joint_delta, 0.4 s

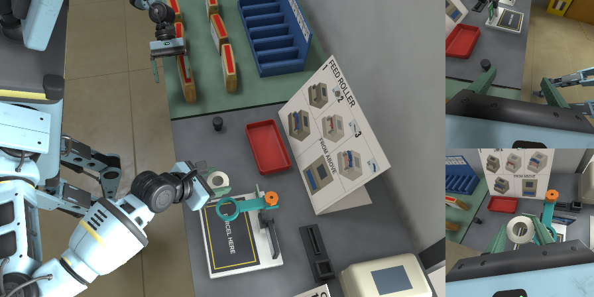R joints 75 88 -52 128 -108 43 22, 494 -346 1049, 70 32 -64, 41 -91 0, 54. L joints 117 58 -116 118 -45 30 -69, 418 115 950, 0 -81 -58, -100 1 -1, 93. Torso joints 444. Base. Camera 439 -758 1875, 9 52 -85, 98 -18 -1

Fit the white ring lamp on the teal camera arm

R479534494448522453468490
